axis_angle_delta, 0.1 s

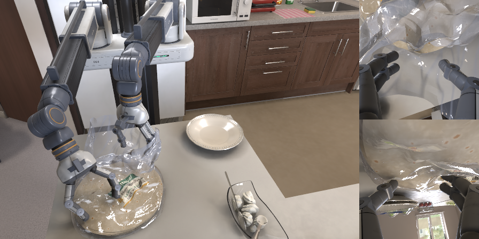R 830 -143 940, 50 38 -78, -52 85 8, 70, tips 0 -44 145, 12 43 147, -12 43 147. L 673 -36 977, 11 -3 -99, -52 -85 -3, 66, tips 0 42 145, 12 -41 147, -12 -41 147. Camera 1248 -25 1496, -78 17 -60, 21 98 0

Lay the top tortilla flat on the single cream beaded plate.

right position: 0.0 0.1 -0.9; rotation: 0.14 -0.28 0.95 0.2; thumb: 0.0 -0.1 0.0; index: 0.0 0.0 0.0; middle: 0.0 0.0 0.0
left position: 0.0 0.1 1.1; rotation: -0.35 -0.93 0.08 0.3; gripper: 6.6; thumb: 0.0 0.0 0.0; index: 0.0 0.0 0.0; middle: 0.0 -0.1 0.0
